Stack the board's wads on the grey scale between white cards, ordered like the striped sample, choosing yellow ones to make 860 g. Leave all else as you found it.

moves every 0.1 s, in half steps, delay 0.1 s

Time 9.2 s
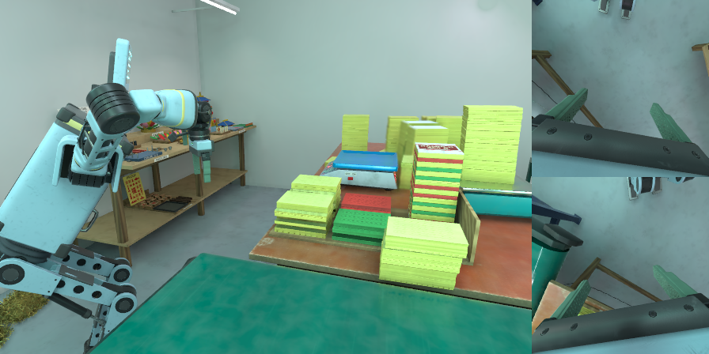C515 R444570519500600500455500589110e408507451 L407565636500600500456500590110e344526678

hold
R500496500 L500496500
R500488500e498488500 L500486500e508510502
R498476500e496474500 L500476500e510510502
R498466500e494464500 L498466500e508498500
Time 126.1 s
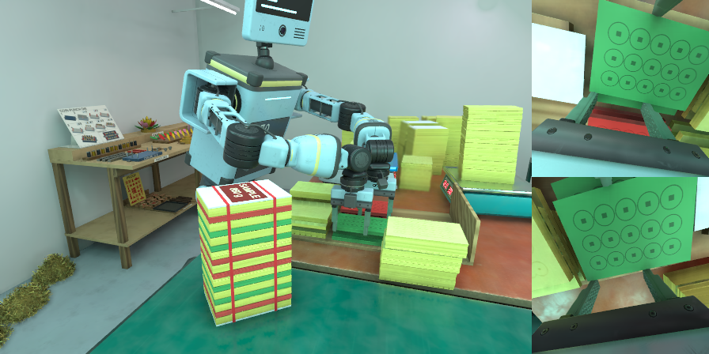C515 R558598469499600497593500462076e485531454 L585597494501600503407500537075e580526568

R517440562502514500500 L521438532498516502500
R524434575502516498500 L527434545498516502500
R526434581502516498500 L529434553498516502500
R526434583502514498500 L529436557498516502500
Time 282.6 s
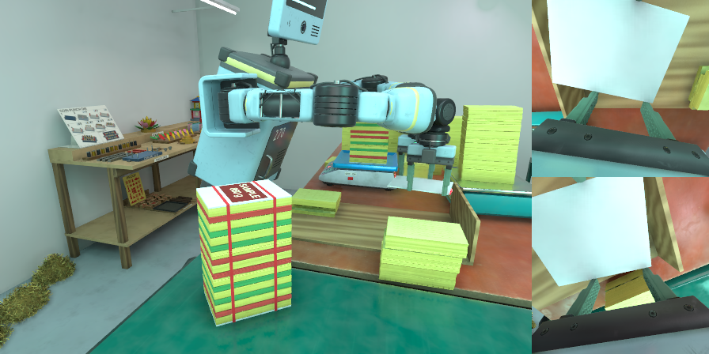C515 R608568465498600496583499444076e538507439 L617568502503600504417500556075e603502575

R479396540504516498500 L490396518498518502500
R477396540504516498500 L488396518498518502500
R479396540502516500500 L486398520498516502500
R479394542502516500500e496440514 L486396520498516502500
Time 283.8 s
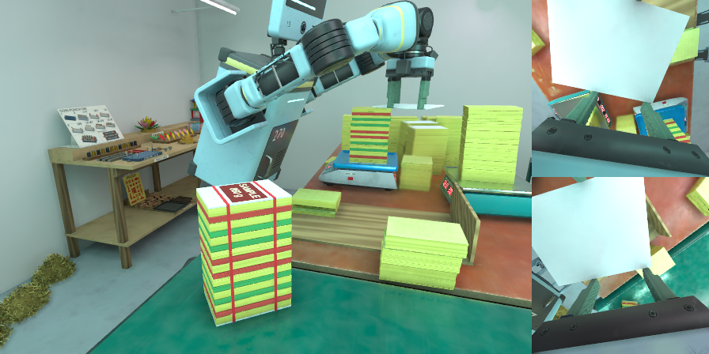C515 R595512482496600497566500425076e534476445 L613512517503600503434500575075e600474589

R504498508502502496500
hold
L492498494
hold
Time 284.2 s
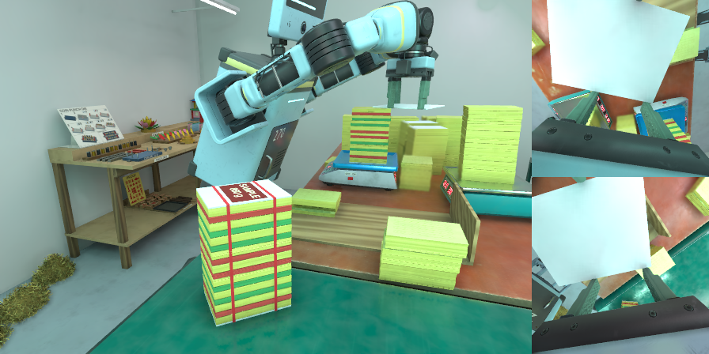C515 R595512482496600497566500425076e534476445 L613512517504600503434500575075e600474589

B499502503
B497506510
B495511521
B492517532
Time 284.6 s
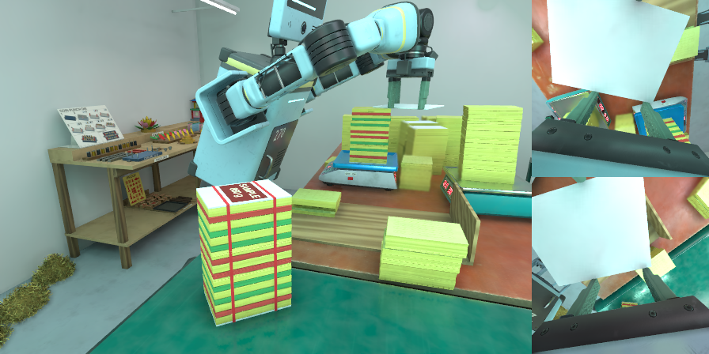C515 R597513486496600497567500426076e536476447 L614512520504600504433500574075e600474592

B489523542
B486527549
B484531556
B483532560
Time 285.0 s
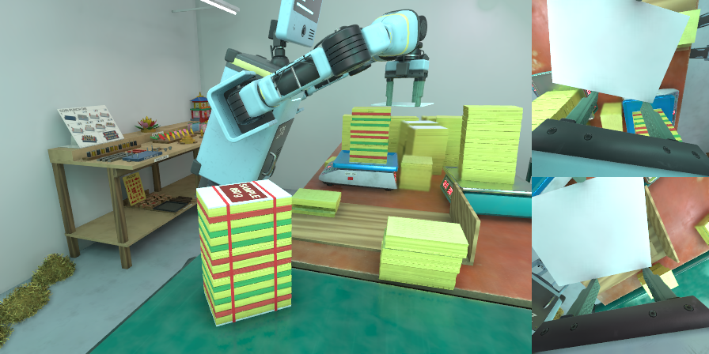C515 R605513513497600496577500436076e548476463 L617512549503600504423500564075e594474615

B482533562
B482533562
R500498506 B483533561
B484530556
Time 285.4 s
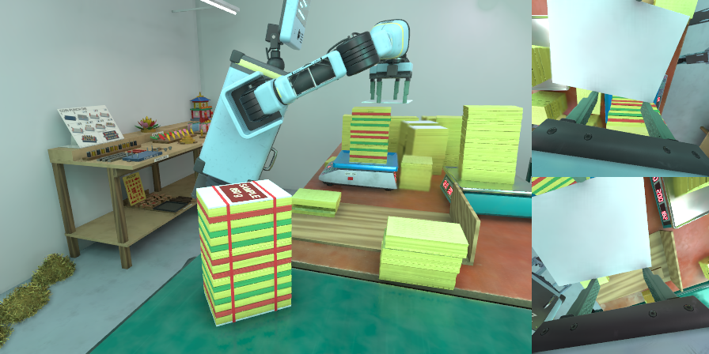C515 R609513547497600495586500450076e563476492 L616512585502600504414500550075e580474650

B486527550
B489523542
B491518533
B494512523
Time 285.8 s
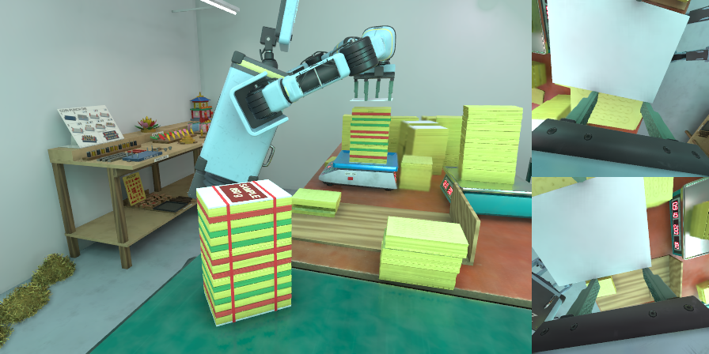C515 R608512583498600495594500465076e572476518 L607512621502600504406500535075e563474677

B497506512
hold
hold
hold
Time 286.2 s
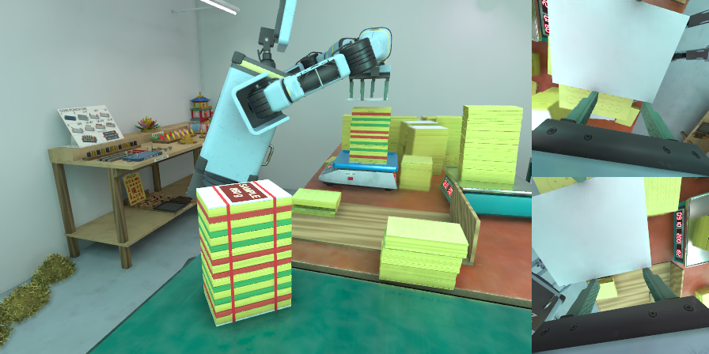C515 R607512589498600495595500468076e573476526 L605512627502600504405500532075e558474684

hold
hold
hold
hold
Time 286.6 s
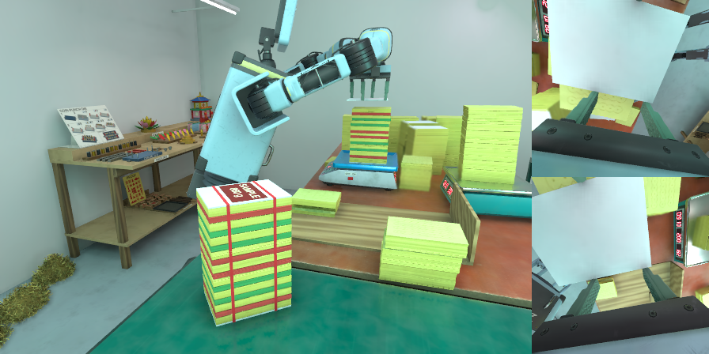C515 R607512589498600495595500468076e573476526 L605512627502600505405500532075e558474683

hold
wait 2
R517500538 L514500520
R535504567 L531504551
R542512585 L541514567
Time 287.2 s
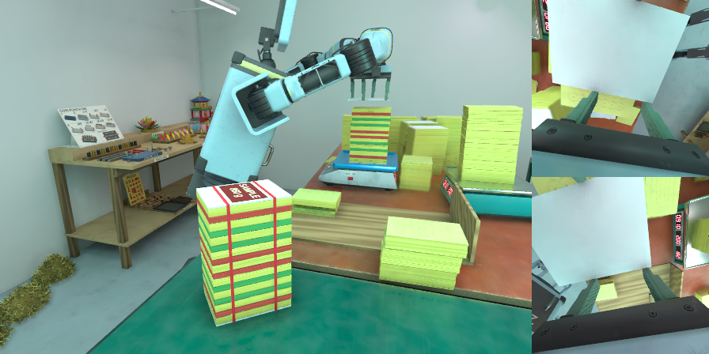C515 R609513593498600495595500468076e574476529 L608512631502600505405500532075e558474685

R542520583 L541522565
R531528563 L531530547498504500500
R519536540 L519534524
R510534524504502498500 L508534506
